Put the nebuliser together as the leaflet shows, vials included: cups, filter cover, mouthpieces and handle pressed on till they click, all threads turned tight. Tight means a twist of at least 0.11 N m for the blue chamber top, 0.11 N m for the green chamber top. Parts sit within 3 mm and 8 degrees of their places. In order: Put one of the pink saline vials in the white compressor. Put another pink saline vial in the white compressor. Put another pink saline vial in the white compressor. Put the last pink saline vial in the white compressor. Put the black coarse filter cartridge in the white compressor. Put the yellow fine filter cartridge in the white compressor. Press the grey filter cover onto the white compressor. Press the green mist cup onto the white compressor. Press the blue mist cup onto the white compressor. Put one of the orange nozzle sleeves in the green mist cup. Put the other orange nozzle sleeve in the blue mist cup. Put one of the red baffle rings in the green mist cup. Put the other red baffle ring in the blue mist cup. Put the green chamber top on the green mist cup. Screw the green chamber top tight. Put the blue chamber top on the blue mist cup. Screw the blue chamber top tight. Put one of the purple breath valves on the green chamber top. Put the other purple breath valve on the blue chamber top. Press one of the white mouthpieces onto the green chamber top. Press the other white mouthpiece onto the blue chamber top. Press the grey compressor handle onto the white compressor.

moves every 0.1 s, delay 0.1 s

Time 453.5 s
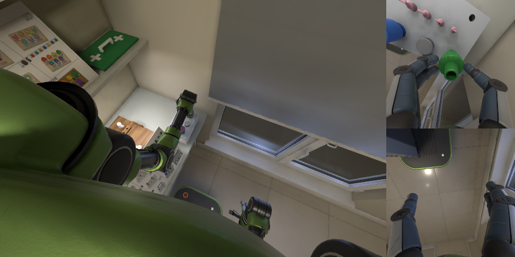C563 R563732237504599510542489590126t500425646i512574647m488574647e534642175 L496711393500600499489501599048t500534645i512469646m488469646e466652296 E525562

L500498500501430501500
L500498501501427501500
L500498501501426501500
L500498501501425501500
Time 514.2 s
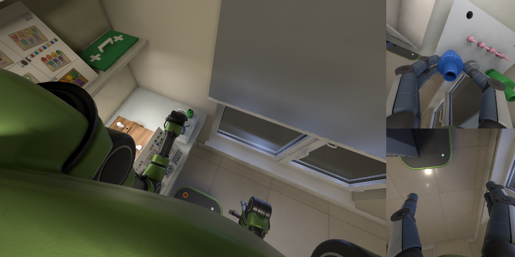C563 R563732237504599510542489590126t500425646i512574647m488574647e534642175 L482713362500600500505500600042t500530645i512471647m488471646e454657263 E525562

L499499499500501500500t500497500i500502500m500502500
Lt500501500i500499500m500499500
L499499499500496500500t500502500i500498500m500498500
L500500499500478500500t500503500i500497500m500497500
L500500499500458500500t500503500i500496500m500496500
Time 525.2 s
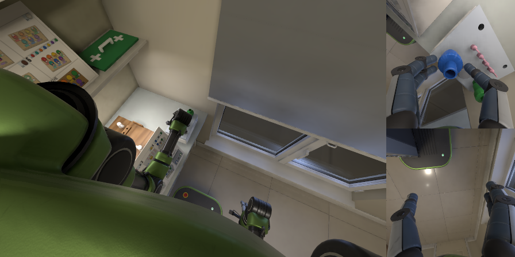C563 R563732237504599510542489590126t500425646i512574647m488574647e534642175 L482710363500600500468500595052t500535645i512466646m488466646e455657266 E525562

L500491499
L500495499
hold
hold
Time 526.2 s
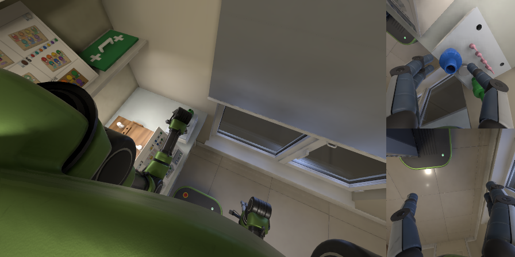C563 R563732237504599510542489590126t500425646i512574647m488574647e534642175 L482708362500600500468500595085t500552648i512450650m488449650e455657266 E525562

Li500478498m500478498
Lt500512497i500486497m500487497
hold
hold
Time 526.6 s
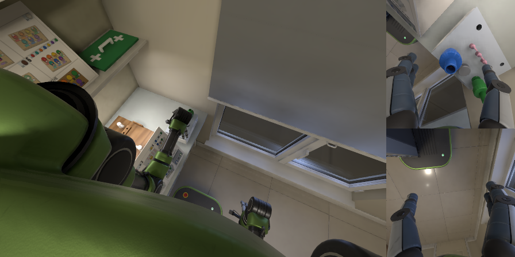C563 R563732237504599510542489590126t500425646i512574647m488574647e534642175 L482708362500600500468500595126t500574646i512427647m488427647e455657266 E525562

L499490501499499500500
L496481502498497500500
L488472508496492499500
L477471513493486498500
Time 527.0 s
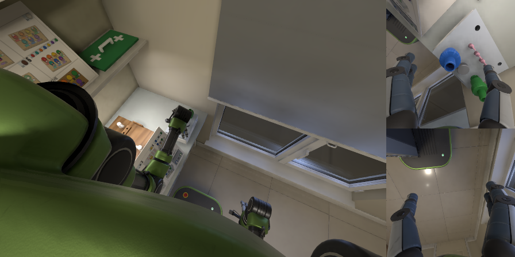C563 R563732237504599510542489590126t500425646i512574647m488574647e534642175 L481704363501600498465502594126t500575645i512426646m488426646e455657268 E525562

L463477518491479498500
L451486521491474498500t500495500i500505500m500505500
L443495520493472499500t500487500i500512500m500513500
L438501517495471501500i500512500
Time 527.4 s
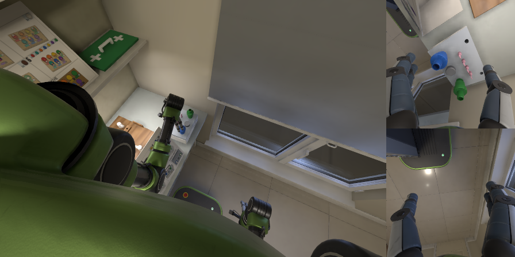C563 R563732237504599510542489590126t500425646i512574647m488574647e534642175 L468698369505599489442512581121t500570646i512431647m488432647e457656278 E525562

L437505513497472503500t500489500i500511500m500512500
L437508510498473504500t500489500i500511500m500512500
L437511508498473505500t500488500i500512500m500512500
L437513506497474505500t500488500i500512500m500512500
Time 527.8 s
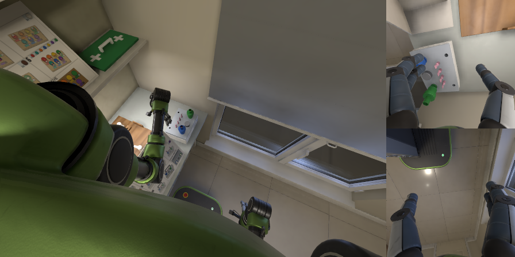C563 R563732237504599510542489590126t500425646i512574647m488574647e534642175 L448700374506599488420512559091t500555646i512446647m488447647e456655285 E525562

L437516504497475506500t500489498i500512498m500512496
L437517503496475506500t500488492i500512493m500512491
L438519501495476507500t500488487i500512488m500513485
L438519499494476506500t500488486i500512486m500511487
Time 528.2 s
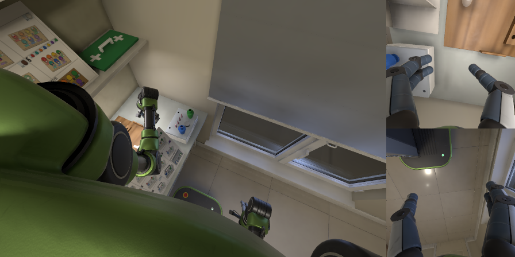C563 R563732237504599510542489590126t500425646i512574647m488574647e534642175 L427706375504599485406509533060t500540639i512462640m488464638e452654292 E525562

L439518496494476506500t500489490i500511490m500511492
L439517493494476505500t500489495i500510495m500510497
L439514488494477505500t500499499i500499499m500500499
L438512484495477504500t500495498i500504499m500504499
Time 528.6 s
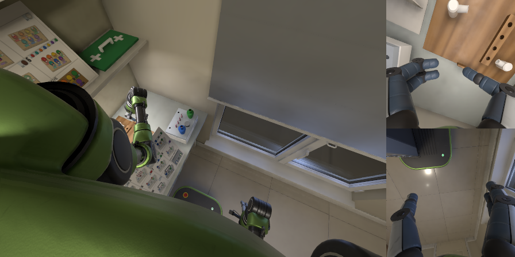C563 R563732237504599510542489590126t500425646i512574647m488574647e535642175 L408712373504598479400506507037t500528629i512473631m488474630e446650301 E525562

L439508479497477502500t500499500i500501500m500501500
L440505475498477501500t500494498i500505498m500504499
L441503471500478500500t500498501i500503500m500502501
L443501468502479500500t500498500i500502500m500502500
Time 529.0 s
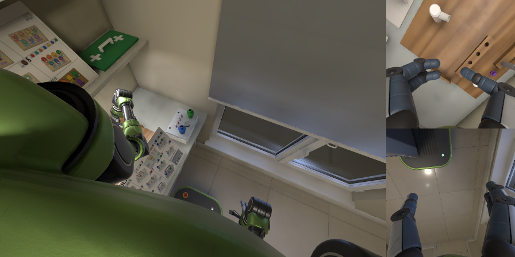C563 R563732237505599510542489590126t500425646i512574647m488574647e535642175 L388715366509597477402504481031t500524628i512476630m488476630e438647305 E525562

L445501464503479501500t500495498i500505499m500504499
L447500462504480502500t500499500i500501500m500501500
L449501458505480502500t500501501m500500501
L451503456505481503500i500499501
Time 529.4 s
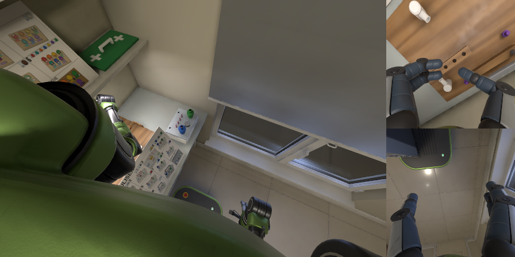C563 R563732237505599510542489590126t500425646i512574647m488574647e535642175 L370715355513598484409505459028t500523628i512478630m488478630e430646303 E525562

L454504453506482504500
L457506452506484506500m500499500
L460508449506485507500
L463510449505485508500
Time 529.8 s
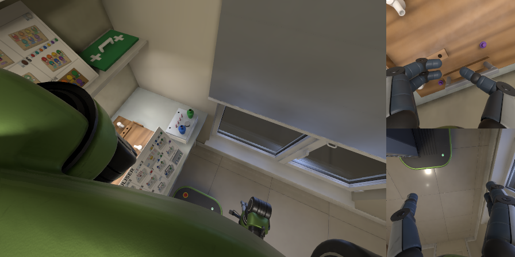C563 R563732237505599510542489590126t500425646i512574647m488574647e535642175 L356717341510599493418504443030t500524629i512477631m488477631e427648296 E525562

L468515449505487508500
L472520453504488509500
L480524463503491507500
L488526474502494505500
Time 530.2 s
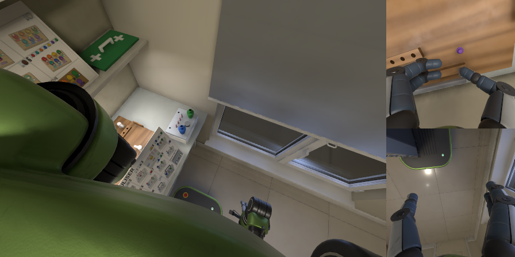C563 R563732237505599510542489590126t500425646i512574647m488574647e535642175 L346723326502600499427501432030t500524629i512477631m488477631e426649289 E525562

L494524486
L498520493
L500513497
L501507499500500501500
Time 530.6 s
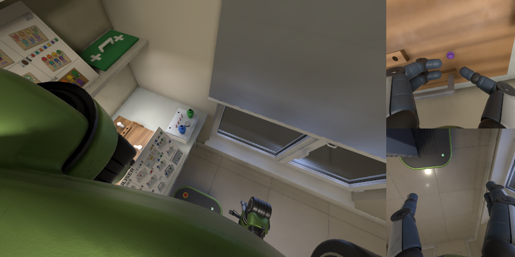C563 R563732237505599510542489590126t500425646i512574647m488574647e535642175 L344731322500600500428500430030t500524629i512477631m488477631e425649289 E525562

hold
L501500500
hold
hold
hold
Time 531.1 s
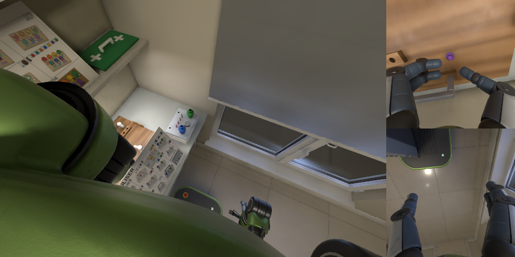C563 R563732237505599510542489590126t500425646i512574647m488574647e535642175 L344731322500600500428500430030t500524629i512477631m488477631e425649289 E525562

hold
L502498500
hold
hold
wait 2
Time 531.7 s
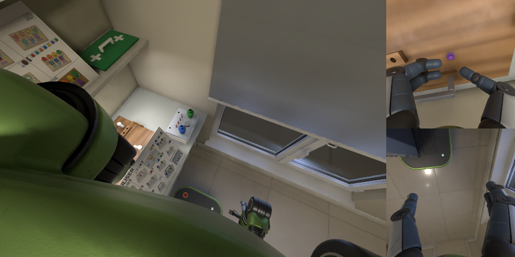C563 R563732237505599510542489590126t500425646i512574647m488574647e535642175 L344731323500600500428500430030t500524629i512477631m488477631e425649289 E525562

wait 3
L500507498
L499514498
L499522498500501500500
L499526499
L500529499
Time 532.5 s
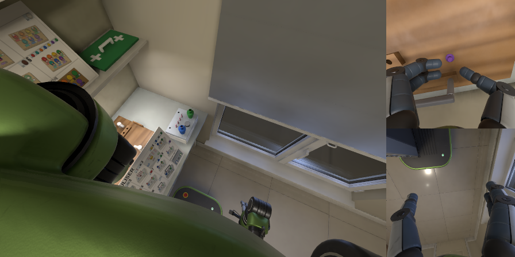C563 R563732237505599510542489590126t500425646i512574647m488574647e535642175 L344736322500600500428500431030t500524629i512477631m488477631e423648290 E525562

L500529499
L501525499
L501519499
L501511499
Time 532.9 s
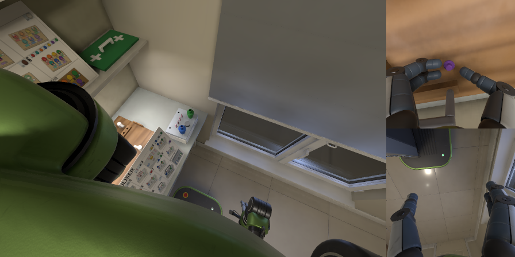C563 R563732237505599510542489590126t500425646i512574647m488574647e535642175 L344745322500600500428500431030t500524629i512477631m488477631e418645293 E525562

hold
hold
Lt500496500i500504500m500504500
L501500500t500492500i500507500m500508500
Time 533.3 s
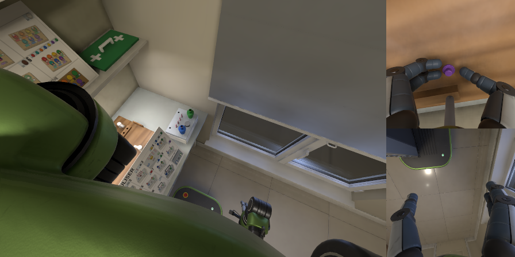C563 R563732237505599510542489590126t500425646i512574647m488574647e535642175 L343747322500600500428500431030t500524629i512477631m488477631e417644294 E525562

Lt500498499i500502499m500502499
Lt500497499i500503499m500503499
Lt500497499i500503499m500503499
hold
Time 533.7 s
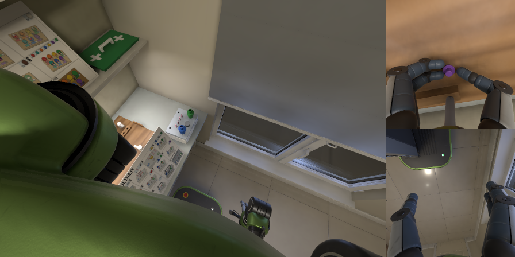C563 R563732237505599510542489590126t500425646i512574647m488574647e535642175 L344747322500600500428500431020t500519628i512482630m488482630e416644294 E525562

hold
Lt500498500i500502500
Lm500502500
hold
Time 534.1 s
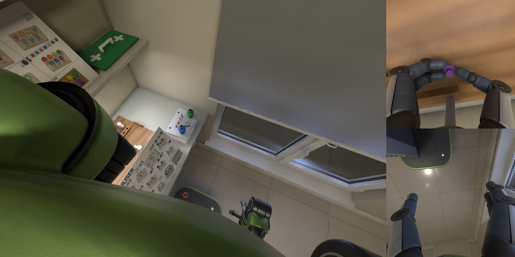C563 R563732237505599510542489590126t500425646i512574647m488574647e535642175 L344747322500600500428500431015t500516628i512484630m488484630e417644294 E525562

Lt500498499i500502499
Lm500502499
hold
Li500502500
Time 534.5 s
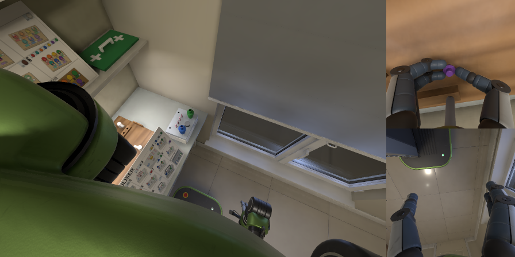C563 R563732237505599510542489590126t500425646i512574647m488574647e535642175 L344747322500600500428500431014t500516628i512485630m488485630e417644294 E525562

hold
hold
L501493499
L501486500
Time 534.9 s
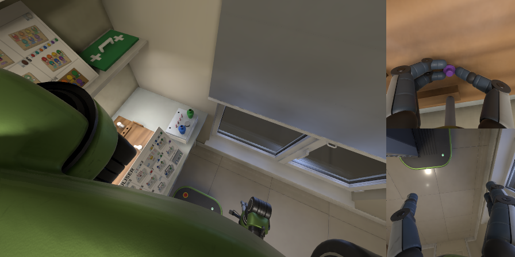C563 R563732237505599510542489590126t500425646i512574647m488574647e535642175 L344747322500600500428500431014t500516628i512485630m488485630e417644294 E525562

L507477504501496499500
L515472510501491498500
L530473522502484496500
L545478533502478494500
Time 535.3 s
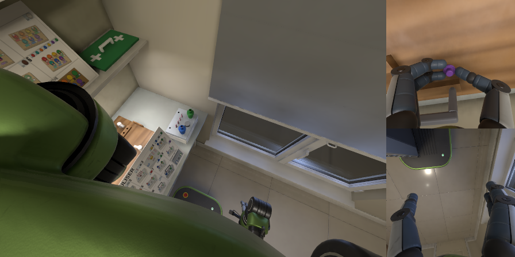C563 R563732237505599510542489590126t500425646i512574647m488574647e535642175 L347739325501600501434502425014t500516628i512485630m488485630e422647292 E525562

L556484544500476494500
L562487551497477494500
L563487555495481496500
L564486557493487498500
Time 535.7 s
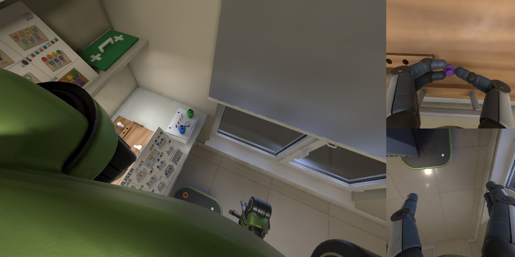C563 R563732237505599510542489590126t500425646i512574647m488574647e535642175 L366735340506600501454503411014t500516628i512485630m488485630e427647298 E525562

L565484557492494501500
L567483556491501503500
L570484552492511504500
L572485548493521504500
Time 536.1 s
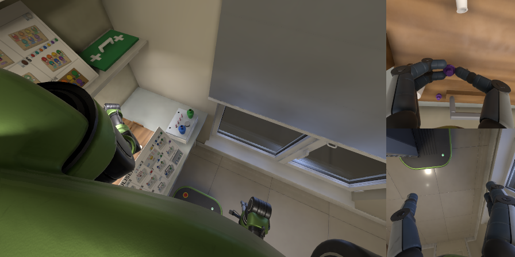C563 R563732237505599510542489590126t500425646i512574647m488574647e535642175 L387730358503600492456494410014t500516628i512485630m488485630e433644308 E525562

L575486543494530502500
L576485539496535501500
L577483536499537498500
L577481533501536496500
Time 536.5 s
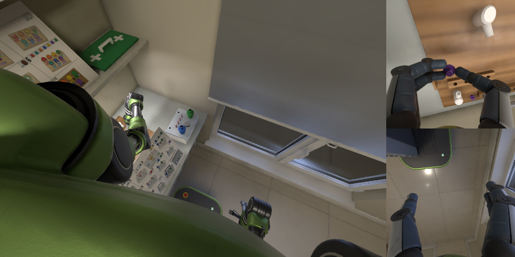C563 R563732237505599510542489590126t500425646i512574647m488574647e535642175 L410725371497599486428488432014t500516628i512485630m488485630e445645311 E525562

L577478530502534495500
L578476528502533494500
L578474525502532493500
L578472523503531493500
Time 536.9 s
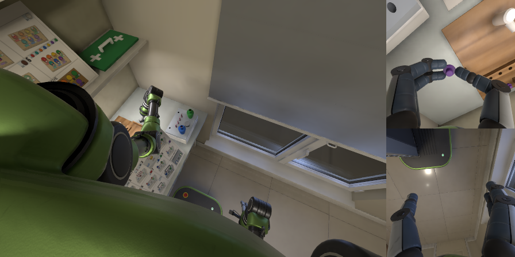C563 R563732237505599510542489590126t500425646i512574647m488574647e535642175 L435718381498599489407494463014t500516628i512485630m488485630e455647309 E525562

L578471520503531493500
L579470518503532494500
L579469516504533495500
L578468515504534496500
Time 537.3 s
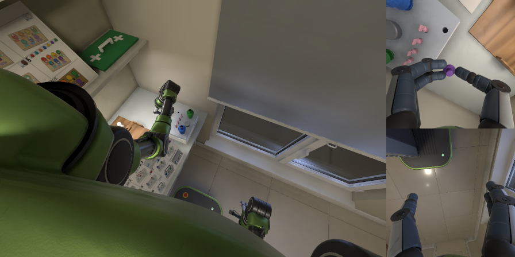C563 R563732237505599510542489590126t500425646i512574647m488574647e534642175 L461709388501600492400501498014t500516628i512485630m488485630e463648308 E525562

L575469513505534497500
L571472512505534498500
L564478510505531499500
L555486508505527500500i500502499m500501500
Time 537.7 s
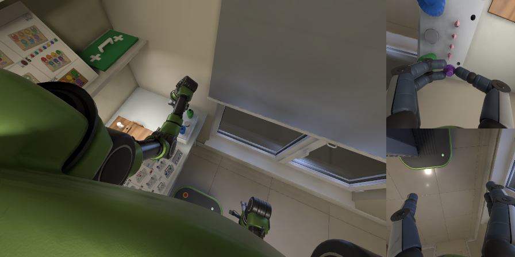C563 R563732237505599510542489590126t500425646i512574647m488574647e534642175 L484700392501600497406502535014t500516628i512485630m488485630e470647307 E525562

L542497506504520500500
L529508503503514500500
L517514501502508500500
L508516500
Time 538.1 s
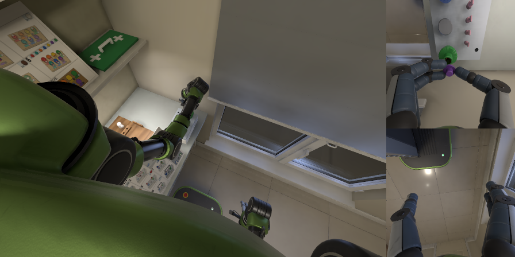C563 R562732237504599510542489590126t500425646i512574647m488574647e534642175 L495701394500600500415500552014t500516628i512485630m488485630e473646307 E525562

L503512500
L500507499
hold
hold
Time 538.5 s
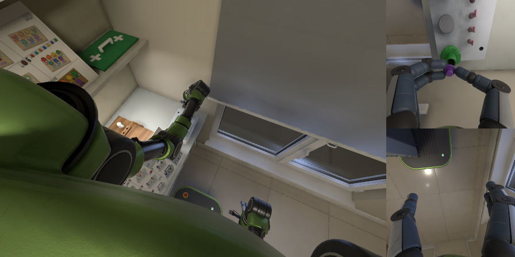C563 R563732237504599510542489590126t500425646i512574647m488574647e534642175 L496704394500600501415500553014t500516628i512485630m488485630e474646306 E525562

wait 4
L498499499
hold
hold
hold
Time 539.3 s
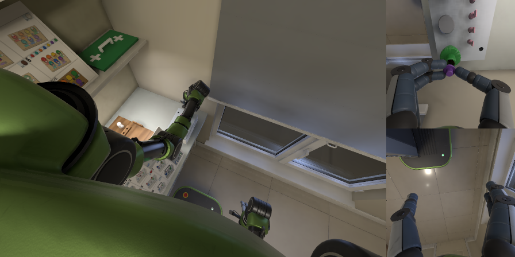C563 R563732237504599510542489590126t500425646i512574647m488574647e534642175 L496704394500600501415500553014t500516628i512485630m488485630e474647306 E525562

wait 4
L499500498
L499502498499500499500
L498504497
L499506498
L499506498
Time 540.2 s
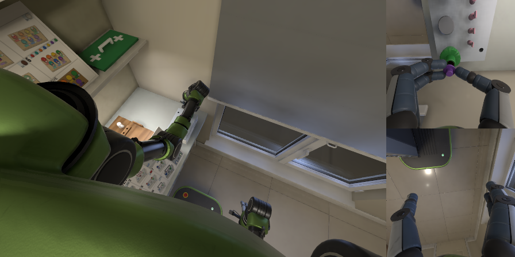C563 R563732237504599510542489590126t500425646i512574647m488574647e534642175 L495705394501600500415501553014t500516628i512485630m488485630e473647306 E525562

L500506499
L500504499
L500503499
L500502499
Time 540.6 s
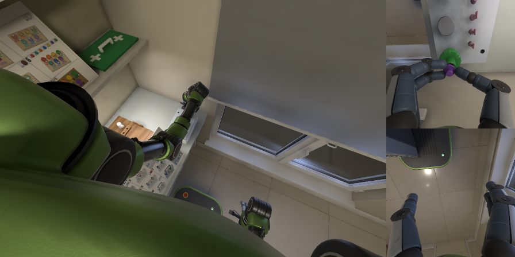C563 R563732237504599510542489590126t500425646i512574647m488574647e534642175 L495707393501600499415501553014t500516628i512485630m488485630e473647306 E525562

hold
hold
hold
hold
Lt500499500i500502499
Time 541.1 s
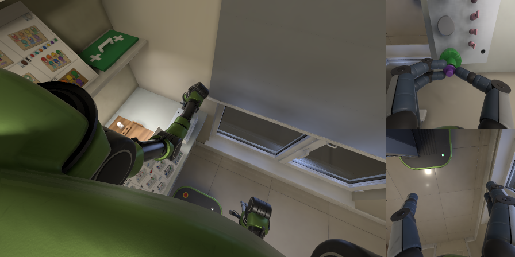C563 R563732237504599510542489590126t500425646i512574647m488574647e534642175 L495707394501600500415501553014t500516628i512485630m488485630e473647306 E525562

L499499500i500501500
Lt500501500i500499500m500499500
Lt500502500i500497500m500497500
L500499499t500504500i500496500m500496500
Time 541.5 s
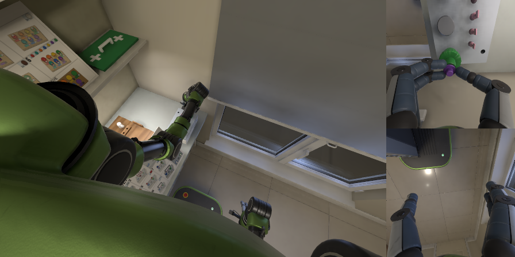C563 R563732237504599510542489590126t500425646i512574647m488574647e534642175 L495707394501600500415501553016t500517629i512484630m488484630e473647306 E525562

hold
Li500497500m500497500
hold
Lt500501500
Lt500501501
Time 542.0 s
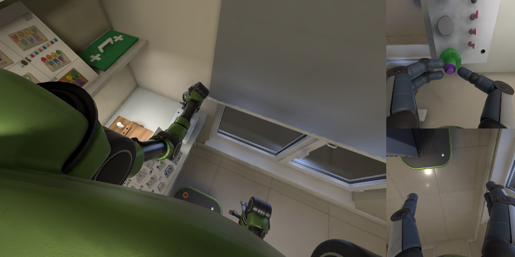C563 R563732237504599510542489590126t500425646i512574647m488574647e534642175 L495707394501600500415501553024t500521629i512480630m488480630e473647306 E525562

hold
Li500499501
L499494499t500503500i500497500m500497500
L499485499
L495476499i500498500
L488470498
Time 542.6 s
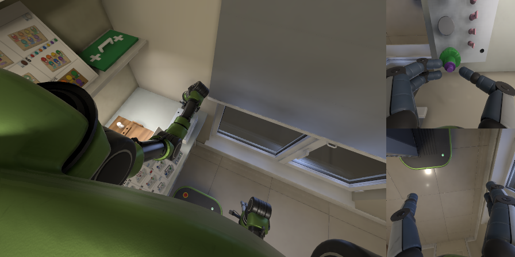C563 R562732237504599510542489590126t500425646i512574647m488574647e534642175 L495704394501600500415501553029t500524629i512478630m488477630e473647306 E525562

L473472496
L455479493500499500500
L437491491500498500500
L425500490500497500500
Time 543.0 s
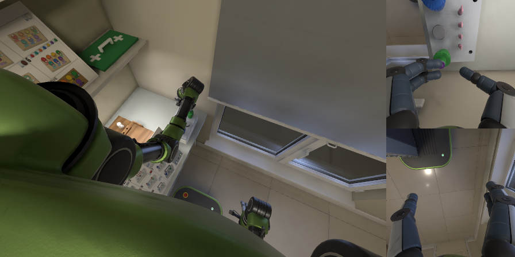C563 R562732237504599510542489590126t500425646i512574647m488574647e534642175 L483697392501600500415501553030t500524629i512478630m488477630e468649302 E525562

L418507489500495500500
L416510488500494501500
L415512488500493501500
L415512488500493501500
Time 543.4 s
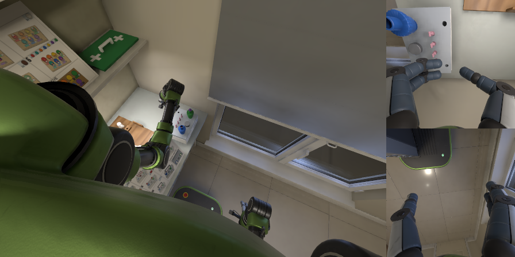C563 R563732237504599510542489590126t500425646i512574647m488574647e534642175 L457699389501600500412501547030t500524629i512478630m488477630e460652296 E525562

L414512488500493501500
L414512488501492501500
L414513487501492501500
L414513488501492501500
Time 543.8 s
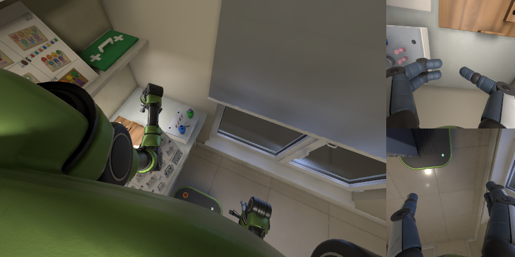C563 R563732237504599510542489590126t500425646i512574647m488574647e534642175 L429704386501600500408501540030t500524629i512478630m488477630e453653293 E525562

L415512488500493501500
L415512488500493501500
L416513488500493501500
L417514488500493501500
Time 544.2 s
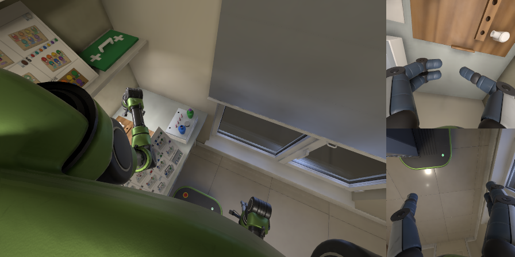C563 R563732237504599510542489590126t500425646i512574647m488574647e535642175 L402708383501600500405501532030t500524629i512478630m488477630e446652296 E525562

L419513489501493502500
L422509489501493502500
L425505490501494501500
L429502490500495501500
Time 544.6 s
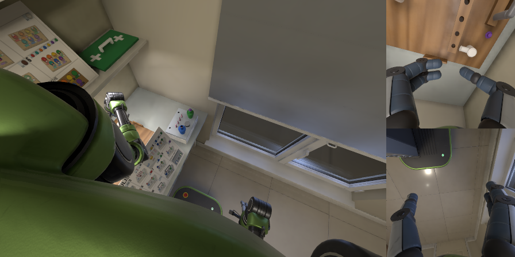C563 R563732237505599510542489590126t500425646i512574647m488574647e535642175 L376712380501600500403501525030t500524629i512478630m488477630e436649301 E525562

L435500491
L444499492500498501500
L456498493
L468498495
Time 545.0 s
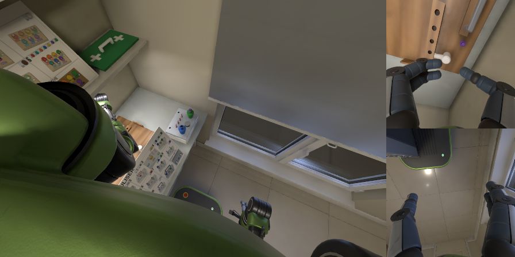C563 R563732237505599510542489590126t500425646i512574647m488574647e535642175 L357712377501600500403501522030t500524629i512478630m488477630e426643306 E525562

L480498496
L489498498
hold
L499499499
